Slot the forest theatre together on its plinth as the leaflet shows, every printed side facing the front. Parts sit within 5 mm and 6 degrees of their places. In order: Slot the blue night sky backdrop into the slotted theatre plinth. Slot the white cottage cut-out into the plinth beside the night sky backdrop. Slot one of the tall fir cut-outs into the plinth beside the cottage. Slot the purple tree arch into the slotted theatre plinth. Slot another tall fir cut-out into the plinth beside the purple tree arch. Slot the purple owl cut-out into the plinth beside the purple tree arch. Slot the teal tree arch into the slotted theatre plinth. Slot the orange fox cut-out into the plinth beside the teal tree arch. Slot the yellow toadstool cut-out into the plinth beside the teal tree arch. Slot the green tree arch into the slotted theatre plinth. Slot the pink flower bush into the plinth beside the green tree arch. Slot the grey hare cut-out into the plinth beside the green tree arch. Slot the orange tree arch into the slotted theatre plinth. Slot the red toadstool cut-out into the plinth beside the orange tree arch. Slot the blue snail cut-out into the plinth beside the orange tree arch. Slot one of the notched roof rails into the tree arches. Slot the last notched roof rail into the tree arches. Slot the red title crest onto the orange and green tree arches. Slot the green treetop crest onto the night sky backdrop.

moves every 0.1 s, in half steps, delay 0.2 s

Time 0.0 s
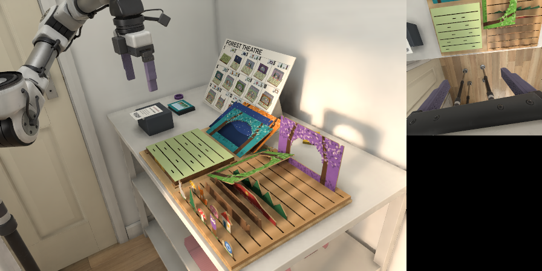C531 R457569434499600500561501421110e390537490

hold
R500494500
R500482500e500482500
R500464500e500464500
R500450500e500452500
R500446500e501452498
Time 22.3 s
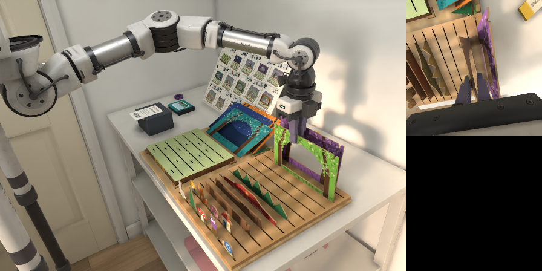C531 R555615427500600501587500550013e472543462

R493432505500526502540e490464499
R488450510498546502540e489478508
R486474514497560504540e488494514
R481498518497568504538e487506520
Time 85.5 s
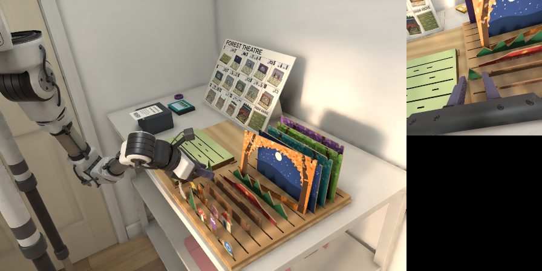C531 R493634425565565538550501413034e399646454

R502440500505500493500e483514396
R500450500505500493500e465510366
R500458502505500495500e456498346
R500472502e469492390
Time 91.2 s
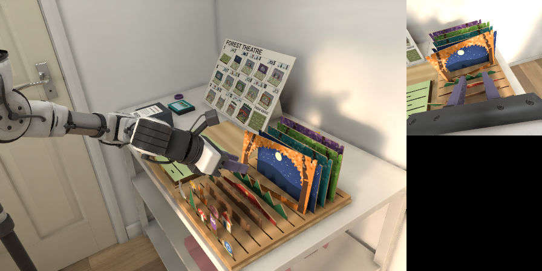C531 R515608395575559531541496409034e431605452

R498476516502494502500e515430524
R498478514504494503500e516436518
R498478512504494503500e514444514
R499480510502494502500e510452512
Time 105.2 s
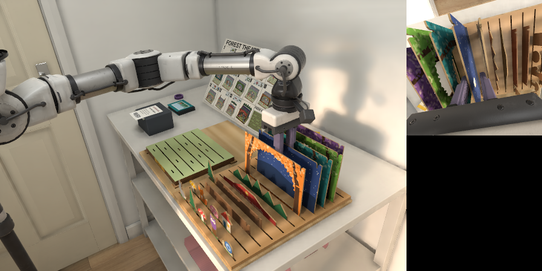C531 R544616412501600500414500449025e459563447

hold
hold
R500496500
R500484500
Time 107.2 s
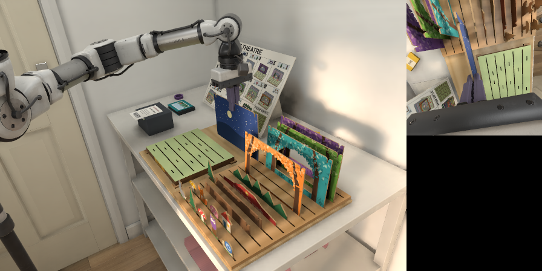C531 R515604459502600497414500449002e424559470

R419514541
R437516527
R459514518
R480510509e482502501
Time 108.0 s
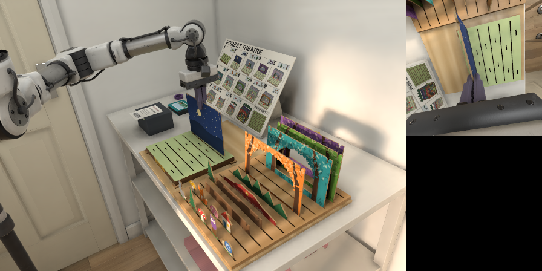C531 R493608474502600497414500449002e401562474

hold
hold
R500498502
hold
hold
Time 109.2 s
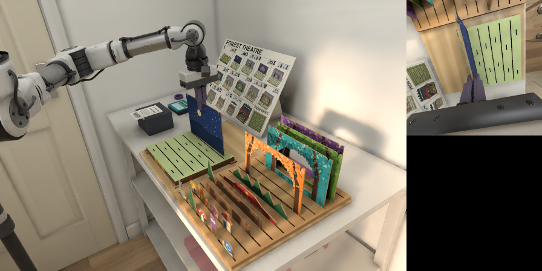C531 R493609474502600497414500449002e401562474

R495506509
R494508511500500500500
R497508504502500500500
R501508496
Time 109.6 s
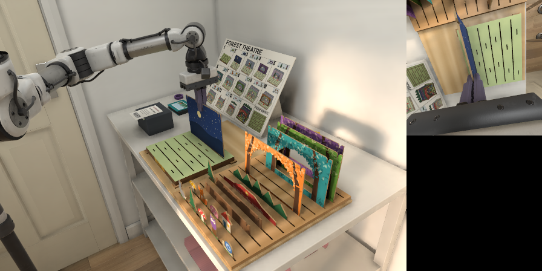C531 R493610475502600497414500449002e401563474

R503506494504500503500
R503506494504500503500
hold
hold
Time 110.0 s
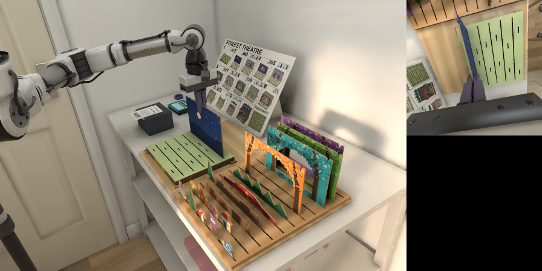C531 R492612475501600498414500450002e401564474

hold
R504504501497500504500
R508508501495500507511
R508508501
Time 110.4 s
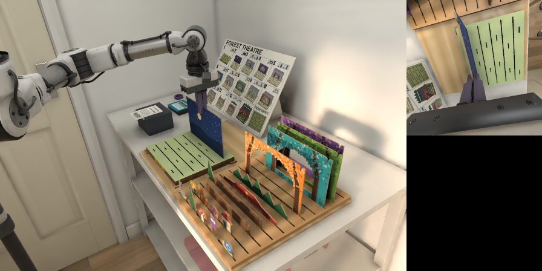C531 R493612474501600500414500450002e401564474

hold
hold
hold
hold
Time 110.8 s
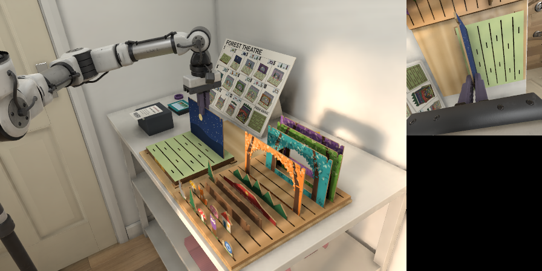C531 R494613475497600498414496450013e404564474

R500496500
R500476502
R500454502
R501448492
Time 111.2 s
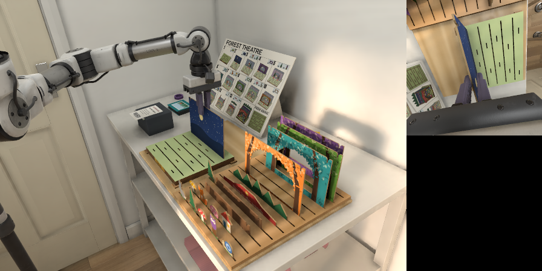C531 R494613474497600497414496450013e404564474

R505456479500498500500e508472501
R509470453502494500500e506476499
R515478427503486496531
R517486412505476493500
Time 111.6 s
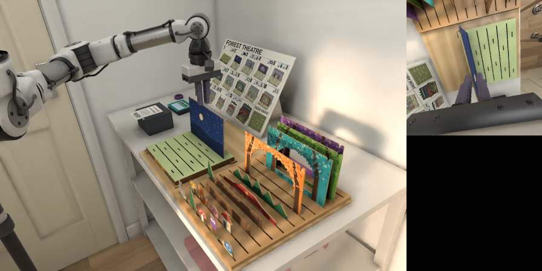C531 R494603472497600498414497449013e405559474

R515486409505466491500
R515488409506462489500e514496498
R517486408504462486500e519490497
R518488406502464486500e525490496
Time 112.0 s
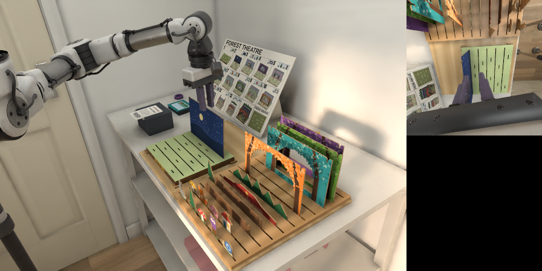C531 R497600454503600502426503433027e407558474

R517490408502464486500
R517490408502464486500
R517492408502462486500
R517494408500462486500
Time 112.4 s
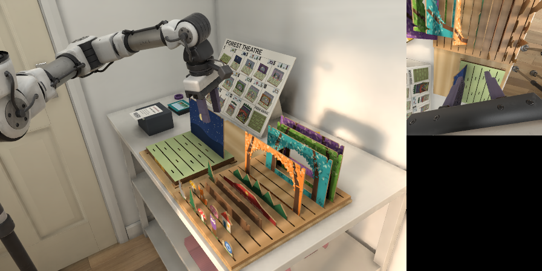C531 R501597434513599506447512416044e413556473

R517496408500464486500e557486482
R517498408498464486500e562482477
R520502406498464484500
R519508408498464484500
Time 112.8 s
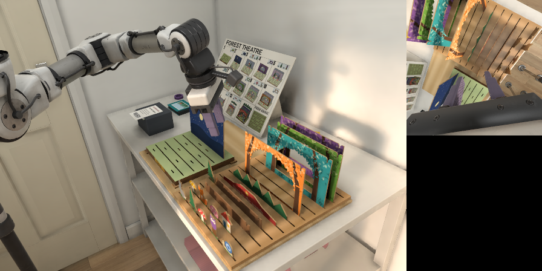C531 R504596415520597511472517406044e424554470

R519514410496464483500
R515528413495464481500
R510542419495466481500
R500558431495466481500e551526467
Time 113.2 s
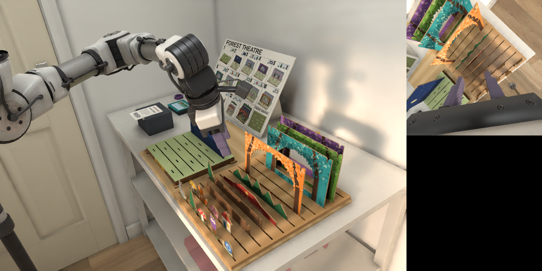C531 R508598395528595516500517401044e439552463

R492572446495466481500e542534472
R485580463493466481500
R480586473493466481500
R477588480493466481500
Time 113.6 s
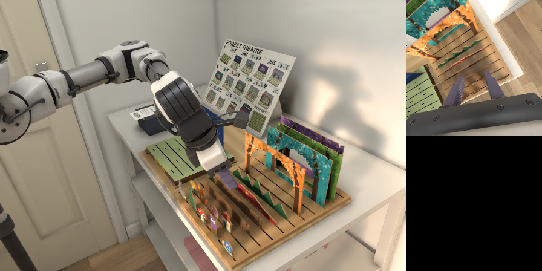C531 R507611382537591521526511404044e450558455

R476586484493470481500e506558487
R481578489494480487500e499550492
R487566492497490493500e499536496
R492540497498496498500
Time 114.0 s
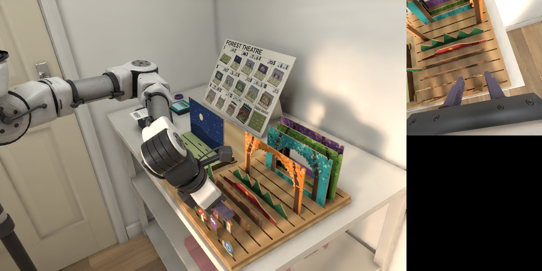C531 R502629378544587525548501412044e453571452

hold
R500500500
hold
R502502500
R506512503
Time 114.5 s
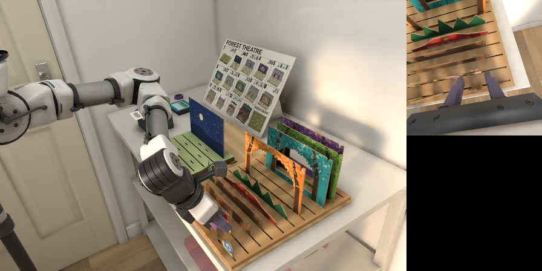C531 R501636377544586525550499413044e453576451

R509522507
R511524508
R511520506
R509516505
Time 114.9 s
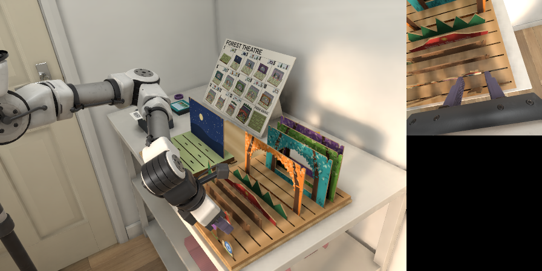C531 R502638378544586525550499413044e452577451

R507514505
R504510503
hold
R500500500
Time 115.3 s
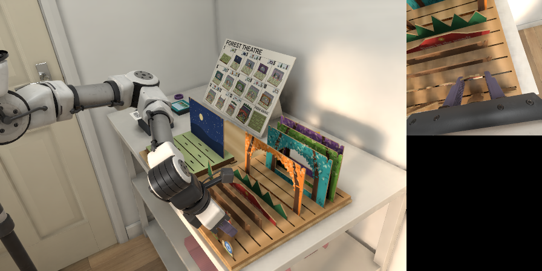C531 R504642379544586525550499413044e452578451

R500498500500500500460
R500500500500500500460
R500500500500500500460
R500500500500500500463
R500498500
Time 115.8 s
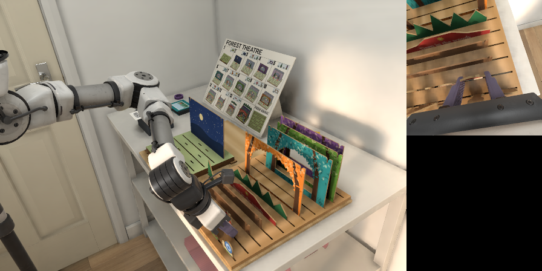C531 R504642379544586525550499413037e451579451

R500484500e504486501
R500466500
R499444504
R498430514
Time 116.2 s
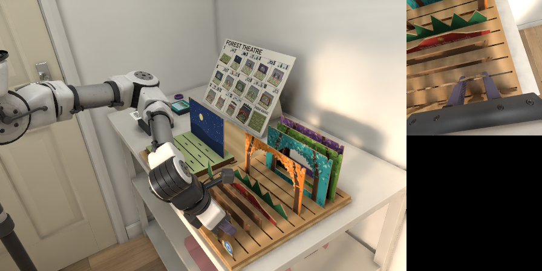C531 R504641379544586525550499413035e452578451

R495418534502500502500e478452527
R492414555504500503500e462442537
R489422577e436446551
R485438593504500503500e417460555
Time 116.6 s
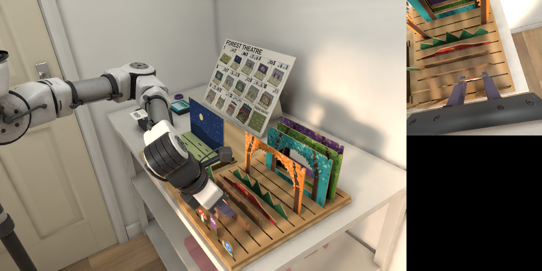C531 R504628382544586525550500413035e450571455

R479454604504500503500e401464554
R476466608504500503500e389470553
R472478609504500503500e385480544
R470484611504498503500e381486537
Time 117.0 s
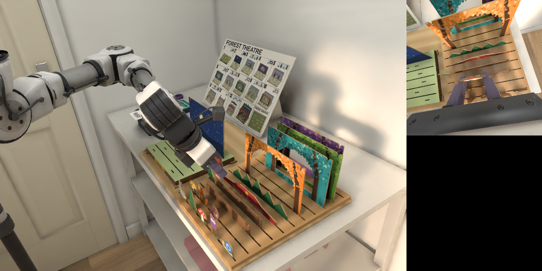C531 R501614401543586527550503413035e433561466

R464496610504498501500e377490527
R460504609504500501500e376492516
R460512609504500503500e384498507
R462518610504500503500e393502499
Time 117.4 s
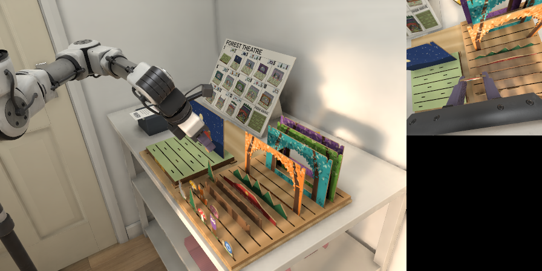C531 R495610424542586529550505414035e408558474

R466528608504500503500e404508494
R470536607504500503500e416510492
R477546602504498503500
R486558597504498501500
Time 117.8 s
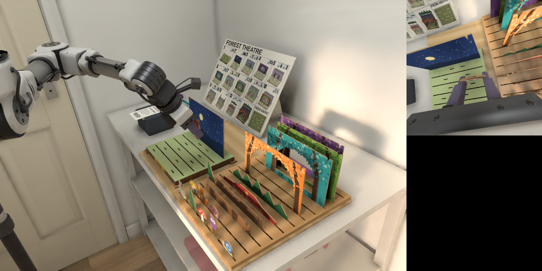C531 R487614447540586531550508414035e385558474

R498568585504500501500e475528494
R508572572e494528497
R515564549
R518550527
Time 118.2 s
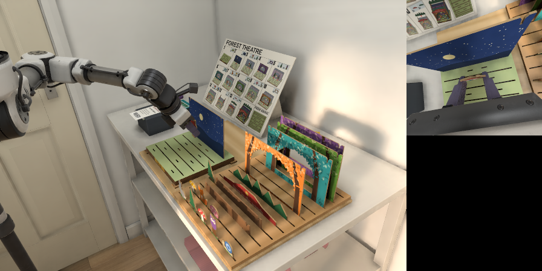C531 R485626467539586534550511414035e375563472

R513526510
hold
hold
hold
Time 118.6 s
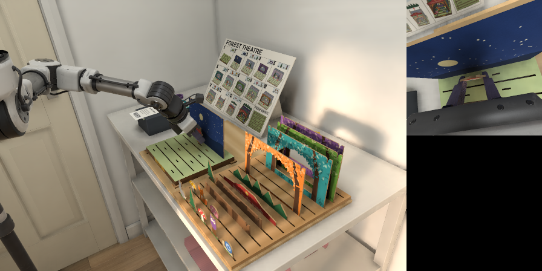C531 R488636474539586534550511414035e377569472

hold
R502504500502500502500
R502508500
R502510500
R500508498
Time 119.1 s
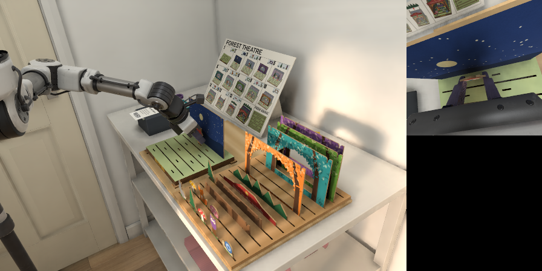C531 R488637474538586535550512414035e377569473

R501506494
R503502492498500500500
R503502494493500495500
R500504498485500492500
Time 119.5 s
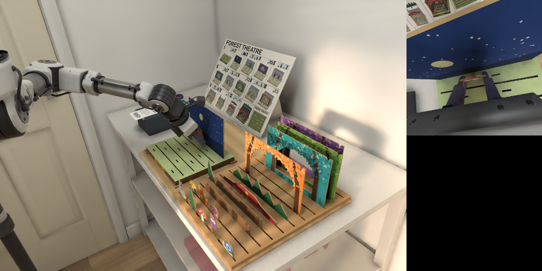C531 R488638474539585535550513414035e378570473

R500506500483502489500
R500506500487500492500
R500504500
hold
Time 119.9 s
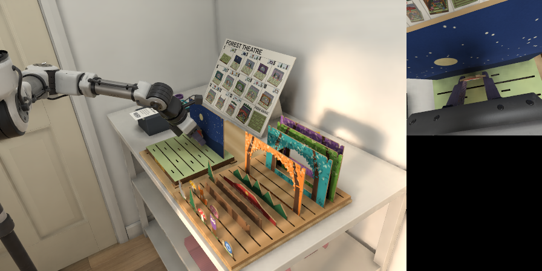C531 R488639474543586527550503413035e374572472

R500500498498502500500
hold
hold
R500506498e504498501
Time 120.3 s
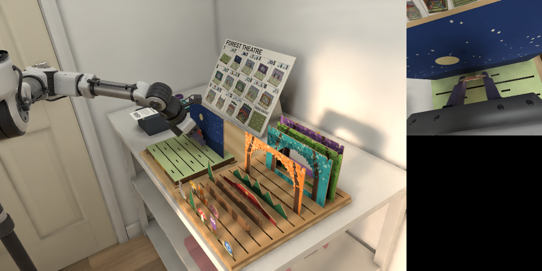C531 R488639474544586526550501413035e373573471

R500510498500500500510e504500501
R500510498498500500505
hold
hold
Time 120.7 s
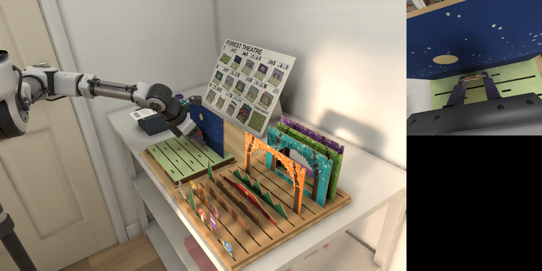C531 R488640474544586526550501413035e373572471

R498498500
R489478494
R480456485
R476446468
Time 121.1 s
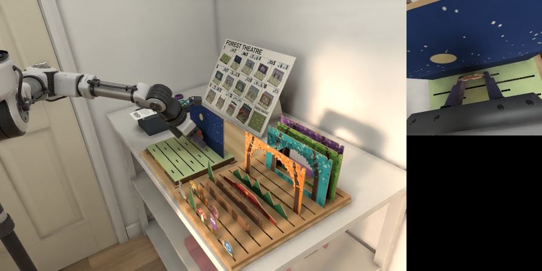C531 R488640473544586525550500413040e373573471

R481446449e488466500
R491454426
R499462407500500500492
R507470396
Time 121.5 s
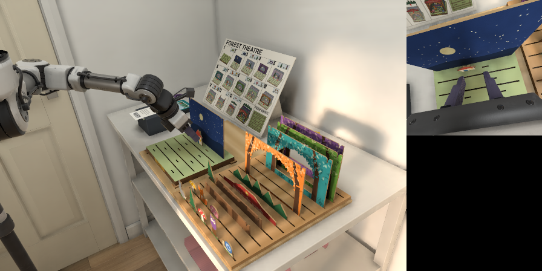C531 R483629466544586525550500413040e369567471

R513474395e563496513
R521482394
R529492397
R533508410
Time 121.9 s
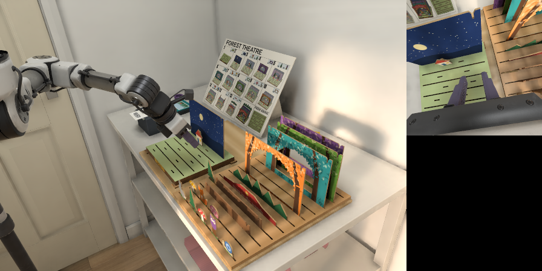C531 R485623444544586525550500413032e377566473

R531522428e587520500
R527534453
R524536477
R515526492
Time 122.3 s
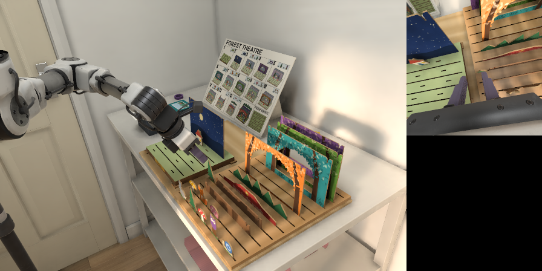C531 R491625427544586525550500413032e396570474

R506510499
hold
hold
R505512505
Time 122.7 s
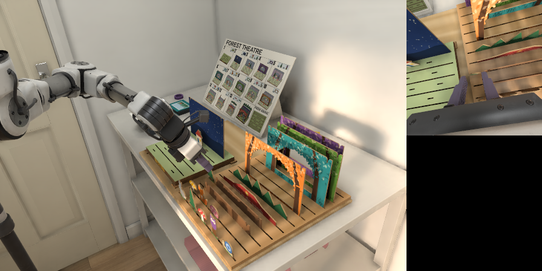C531 R493629425544586525550500413032e402573473

R511522508
R513524508
R509520505
R508518503
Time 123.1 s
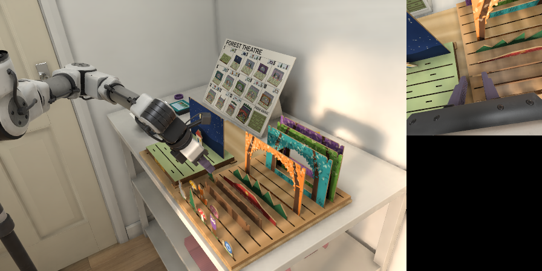C531 R495632426544586525550500413032e402574473

R508516503
hold
hold
hold
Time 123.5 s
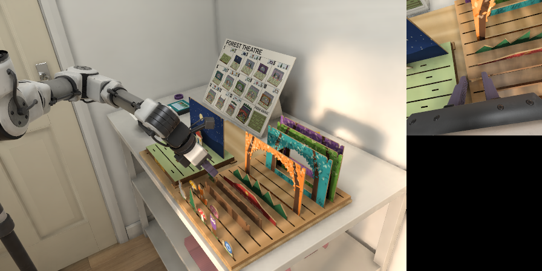C531 R497636427544586525550500413032e403576472

R500500500498500500468
hold
R500500502500500500500
hold
R500500500
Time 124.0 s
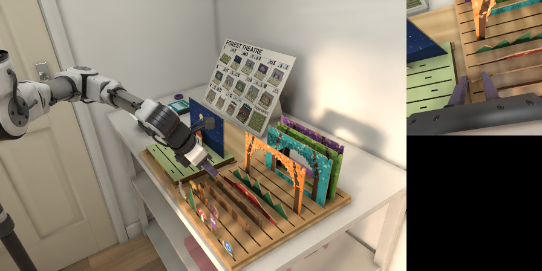C531 R497636427544586524550499413032e402577472

hold
R500492500e504490501
R500478500e504482503
R499468506e497478504
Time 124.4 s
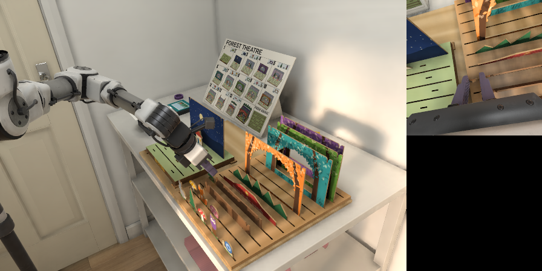C531 R497636427544586525550499413022e402577472

R498468516
R495472538504500503500
R491476563506500503500
R485480587507500505500e447462506
